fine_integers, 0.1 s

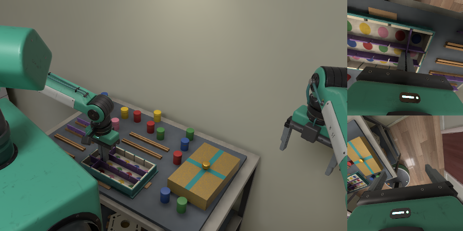R 647 -301 315, 0 0 -100, 0 -100 0, 110. L 447 283 44, 0 0 -100, -23 97 0, 2. Base. Camera -39 -472 858, 61 55 -58, 70 -72 5
64650,-30145,31503,31405,-2,-38,11000,44705,28255,4448,-3642,31176,-20,233,0,0,0

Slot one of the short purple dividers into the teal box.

64645,-30138,31530,31394,-3,-35,11000,44671,28326,4061,-3643,31190,-9,1829,9,16,3
